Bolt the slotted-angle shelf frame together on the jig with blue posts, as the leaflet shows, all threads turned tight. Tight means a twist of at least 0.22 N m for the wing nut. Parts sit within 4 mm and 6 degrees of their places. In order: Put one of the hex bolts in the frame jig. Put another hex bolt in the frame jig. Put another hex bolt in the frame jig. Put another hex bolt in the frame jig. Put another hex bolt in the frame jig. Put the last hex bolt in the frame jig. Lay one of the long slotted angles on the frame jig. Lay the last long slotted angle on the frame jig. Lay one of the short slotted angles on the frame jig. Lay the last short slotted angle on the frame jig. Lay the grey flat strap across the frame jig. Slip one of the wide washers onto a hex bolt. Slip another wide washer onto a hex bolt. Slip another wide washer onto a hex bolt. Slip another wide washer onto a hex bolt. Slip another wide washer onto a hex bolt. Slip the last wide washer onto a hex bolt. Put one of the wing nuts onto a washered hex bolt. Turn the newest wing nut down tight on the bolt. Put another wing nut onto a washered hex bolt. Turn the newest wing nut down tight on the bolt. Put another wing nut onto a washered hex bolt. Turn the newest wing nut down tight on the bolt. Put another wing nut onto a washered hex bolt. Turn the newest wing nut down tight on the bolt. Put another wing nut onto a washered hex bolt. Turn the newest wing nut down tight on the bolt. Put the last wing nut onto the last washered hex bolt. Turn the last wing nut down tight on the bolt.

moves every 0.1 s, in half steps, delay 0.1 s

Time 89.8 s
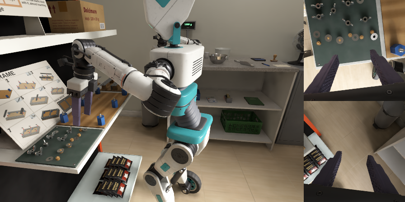C524 R506578607474589537583500556058e586542615 L432583395477597504514499599083e508546359

L496496485500500504524
L499500497499500502500
hold
L500500500
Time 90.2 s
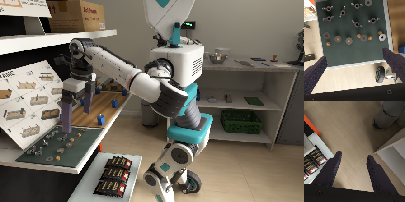C524 R506578607474589537583500556058e586542615 L431581390474596504514500599128e511547359

B500500502
B500500509
B500500519
B500500529
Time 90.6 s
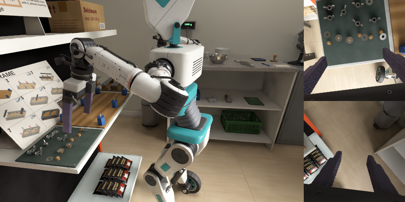C524 R505578607474589537582500557058e585542615 L432581389474597503513500599128e512547359

R498500499 L501500498 B500500539
B500500549
B500500557
B500500564
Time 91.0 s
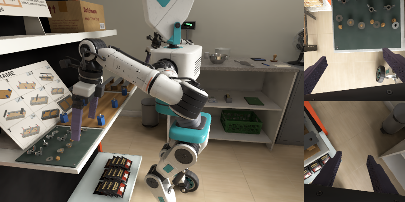C524 R490578601470589534575500566058e569542619 L444581376474597500502500600128e527547356

R498500499 L503500499 B500500570
B500500574
B500500577
B500500579
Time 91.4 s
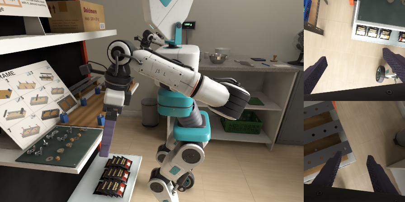C524 R467578587464589527559500580058e540541621 L468581358474596495481500598128e554547355

B500500579
B500500578
B500500575
B500500571
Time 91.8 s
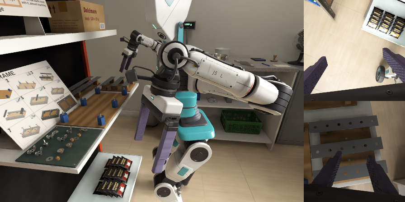C524 R444578566458589518539500592058e507541616 L500581343476596489458500591128e584547361

B500500566
B500500559
B500500551
R502500501 L498500499 B500500542
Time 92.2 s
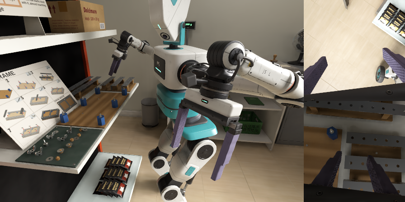C524 R429578544456589509519500598058e480541606 L529581337479596484441500580128e608547372

B500500532
L497500501 B500500522
R499500502 B500500512
R501500503 L497500501
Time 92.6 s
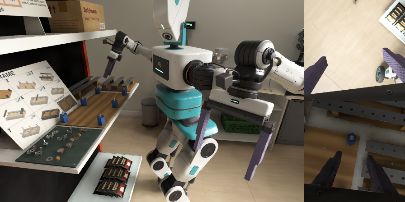C524 R424578532455589504509500600058e468542599 L544581336480596482432500574128e619547379

hold
hold
hold
hold
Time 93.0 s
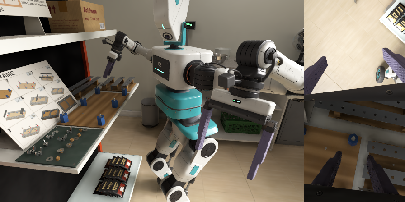C524 R424578531455589504508500600058e468542598 L545581336481597482432500573128e619546379

hold
Re493512496
hold
Re492516498
hold
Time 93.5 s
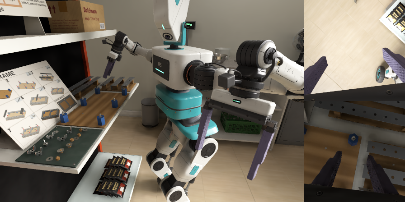C524 R424578531455589504508500600058e467543598 L545581336481597482432500573128e619547379

Re489516495
Re487520491
hold
Re489516495
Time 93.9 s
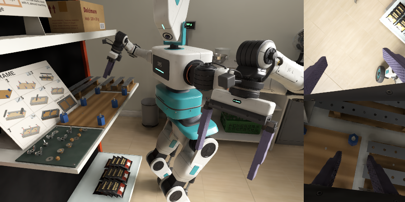C524 R424578531455589504508500600058e465547597 L545581336481597482432500573128e619546379

Re488520492
hold
hold
hold
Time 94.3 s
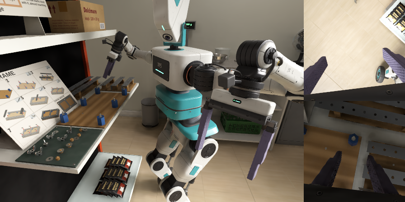C524 R424578531455589504508500600058e463550596 L545581336481597482432500573128e619547379

hold
R494500504499506502500
R488500507500514504500
R481504511502522505500
R475510514501530507500
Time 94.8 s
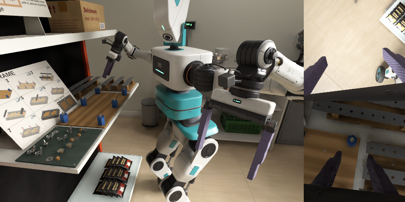C524 R422578532454588506513500599058e463550595 L545581337481597482432500573128e619547379

R471514517500534509500e486502487
R469516518498536508500e487494491
R470518516498536508500e488490492
R470518516497536510500e489490490 Le501498503
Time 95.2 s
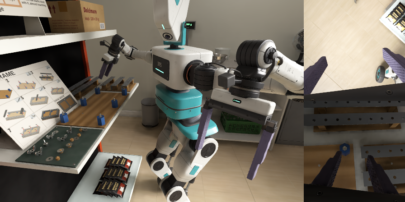C524 R416581535452586518537501593058e459550593 L545581337481597482432500573128e619546379

R471516519498536508500e491490491
R471516519497534505500e487492485
R470516516496534503500e486492484
R470518516495536502500e486492484
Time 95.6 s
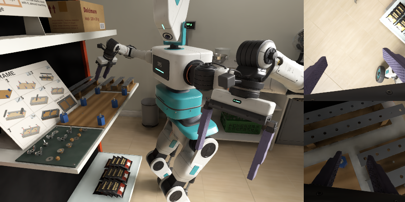C524 R410584539454584529560505579058e457548590 L545581336481597482432500573128e619546379

R470518516496536500500e484496483
R469518518496536500500e486496487
R469518518494534499500e487492485
R470516516491534500500e493490492
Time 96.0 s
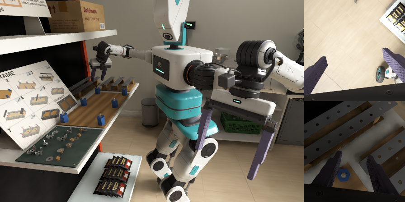C524 R403589543463585538580508560058e453547586 L545581336481597482432500573128e619546379

R472516515486532497500
R472514515483530494500
R474512516482528491500
R473510514479528492500
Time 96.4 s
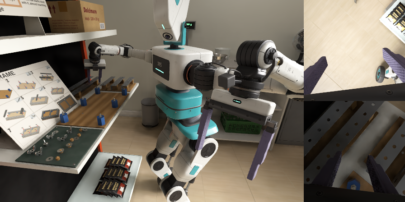C524 R397592547476589538592510537058e451546584 L545581336481597482432500573128e619546379

R473506514479528492500
R475502514480528490500
R475504514480528490500
R475506514481528493500
